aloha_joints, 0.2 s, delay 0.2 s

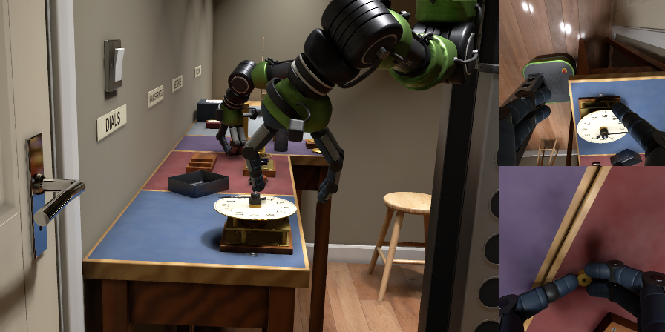R joints 29 -5 85 -26 -48 -137, 411 -447 1, 0 1 -100, -50 87 1, 7, tips 0 -13 129, 12 12 130, -12 11 130. L joints 54 -11 113 43 -93 125, 328 404 143, -1 -24 -97, 98 -19 3, 74, tips 0 46 146, 12 -45 147, -12 -46 146. Torso joints 816. Base. Camera 417 1187 349, -4 -97 -23, -100 3 3
[0.948, -0.190, 1.971, 0.755, -1.614, 2.184, 0.59, 0.000, 0.046, 0.146, 0.012, -0.045, 0.147, -0.012, -0.046, 0.146, 0.512, -0.080, 1.479, -0.454, -0.830, -2.394, 0.05, 0.000, -0.013, 0.129, 0.012, 0.012, 0.130, -0.012, 0.011, 0.130, 0.816, 0.000, 0.000, 0.000]

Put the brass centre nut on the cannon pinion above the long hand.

[0.948, -0.190, 1.971, 0.755, -1.614, 2.184, 0.59, 0.000, 0.046, 0.146, 0.012, -0.044, 0.147, -0.012, -0.045, 0.146, 0.502, -0.096, 1.526, -0.433, -0.852, -2.431, 0.03, 0.000, -0.011, 0.128, 0.012, 0.010, 0.130, -0.012, 0.010, 0.130, 0.816, 0.000, 0.000, 0.000]
